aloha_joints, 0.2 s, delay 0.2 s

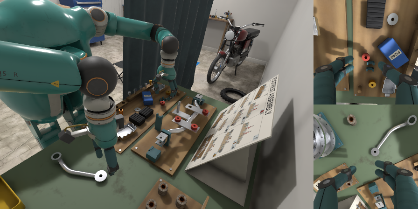R joints 105 56 -91 89 104 -78 -102, 521 -173 969, 0 1 -100, -90 44 0, 43, tips 0 -31 146, 12 29 146, -12 29 147. L joints 59 70 -43 114 82 -96 53, 421 283 914, 0 0 -100, -100 0 0, 57, tips 0 37 145, 12 -37 147, -12 -36 147. Torso joints 471. Base. Camera 747 -351 1346, -40 71 -57, 83 54 9
[1.031, 1.227, -0.758, 1.983, 1.437, -1.669, 0.924, 0.45, 0.000, 0.037, 0.145, 0.012, -0.037, 0.147, -0.012, -0.036, 0.147, 1.841, 0.983, -1.596, 1.545, 1.822, -1.361, -1.784, 0.34, 0.000, -0.031, 0.146, 0.012, 0.029, 0.146, -0.012, 0.029, 0.147, 0.471, 0.000, 0.000, 0.000]

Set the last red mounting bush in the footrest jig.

[0.972, 1.203, -0.791, 1.970, 1.366, -1.611, 0.912, 0.32, 0.000, 0.029, 0.145, 0.012, -0.028, 0.147, -0.012, -0.027, 0.147, 1.840, 0.983, -1.596, 1.545, 1.822, -1.361, -1.784, 0.34, 0.000, -0.031, 0.146, 0.012, 0.029, 0.146, -0.012, 0.029, 0.147, 0.471, 0.000, 0.000, 0.000]
